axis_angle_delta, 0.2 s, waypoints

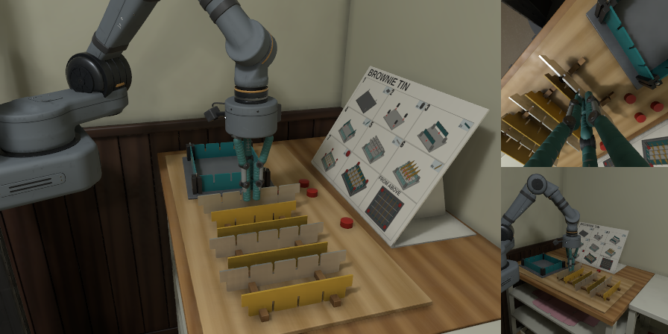R 409 -228 66, -1 0 -100, 31 95 0, 7. Base. Camera -9 -873 470, 50 77 -41, 84 -54 0

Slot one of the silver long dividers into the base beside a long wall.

position: 0.2 0.6 3.4; rotation: 0.16 -0.11 0.98 2.5; gripper: 0.0
